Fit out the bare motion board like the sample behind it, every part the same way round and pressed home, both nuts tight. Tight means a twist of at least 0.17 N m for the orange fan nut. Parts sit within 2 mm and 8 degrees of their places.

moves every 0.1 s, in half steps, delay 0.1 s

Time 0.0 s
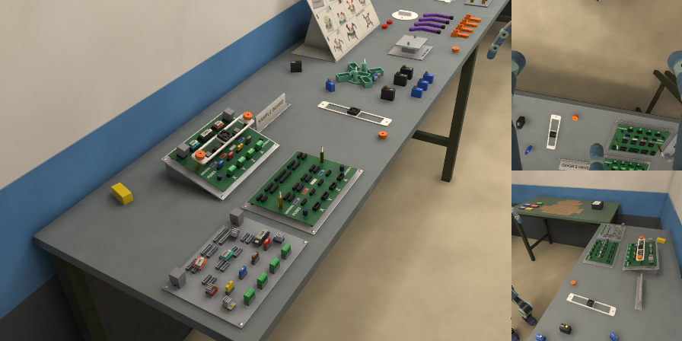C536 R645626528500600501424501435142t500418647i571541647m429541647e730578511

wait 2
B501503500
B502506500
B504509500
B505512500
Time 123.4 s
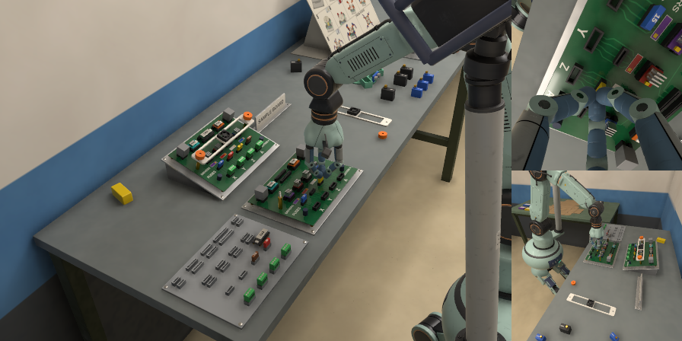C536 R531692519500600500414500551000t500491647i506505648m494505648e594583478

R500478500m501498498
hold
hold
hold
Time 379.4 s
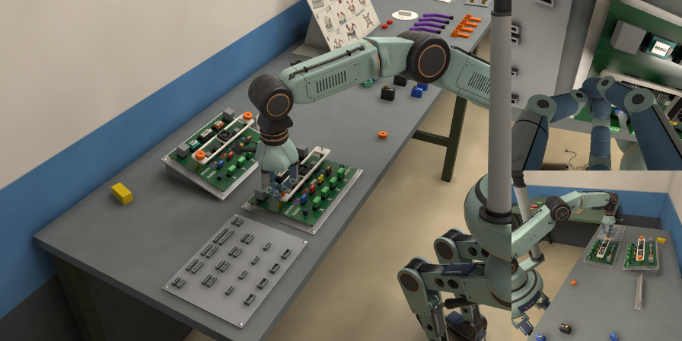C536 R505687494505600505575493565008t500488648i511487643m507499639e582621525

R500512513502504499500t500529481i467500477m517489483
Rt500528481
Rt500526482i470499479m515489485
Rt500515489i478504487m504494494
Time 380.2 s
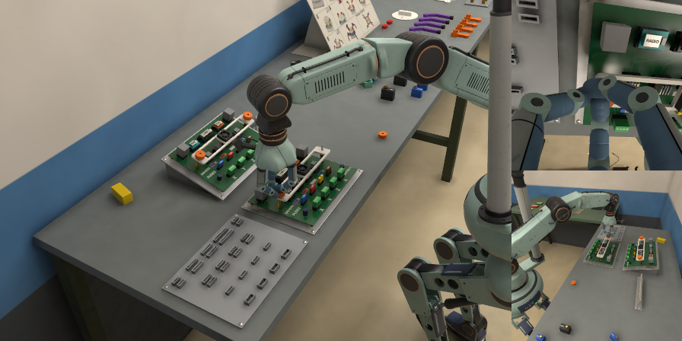C536 R504688495505600505582493557007t500489645i511487641m507500636e582622525

Rt500495501i511517504m474514509
Rt500499500i503507501m473516509
Ri500503500m472517509
Ri498500500m472517509
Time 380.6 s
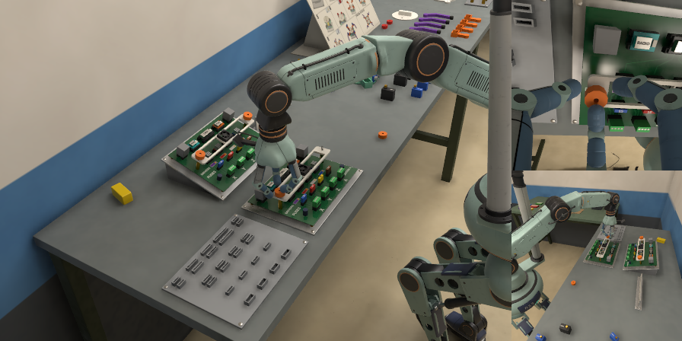C536 R504687497505600505582493557029t500474647i525513647m489506640e582621526

Rm472517509
Ri499499500m496503502
Rm511494498
Rm515491497
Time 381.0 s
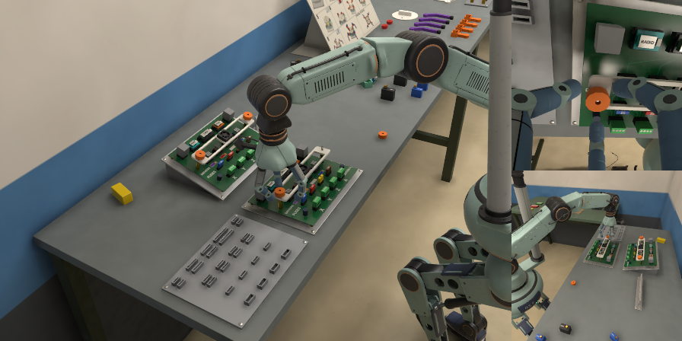C536 R505688496505600506582492557048t500474647i523513647m462522650e582622525

hold
Rm505497499
hold
hold
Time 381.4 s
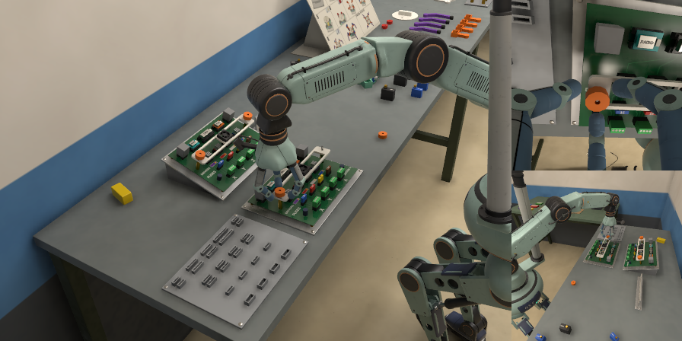C536 R505688496505600506582492557037t500474647i523513647m476514647e582622525

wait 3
R500500500500498500500
R500500500500494500500
R500500500499484498500
R500500500497448497500
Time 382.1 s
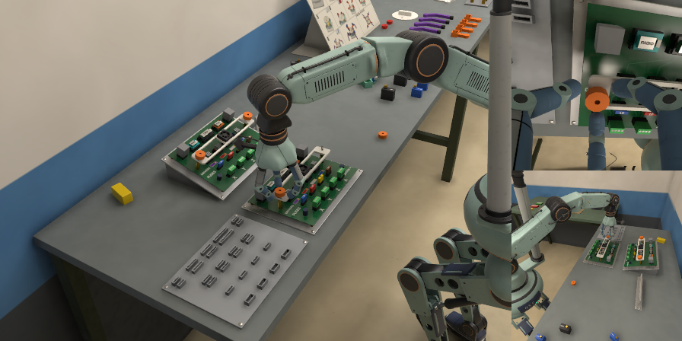C536 R505688496505600506581492559036t500474647i523513647m477513647e582621525

R500500500496408495500
R500500500493388495500
R500500500492386494500
R500500500494384492500
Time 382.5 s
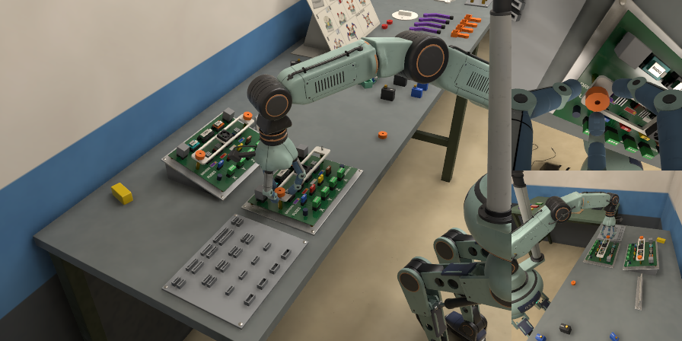C536 R505688496505600506534492594036t500474647i523513647m477513647e582621525

R500500500495386494500
R500500500493386495500
R500500500492386494500
R500500500494386492500
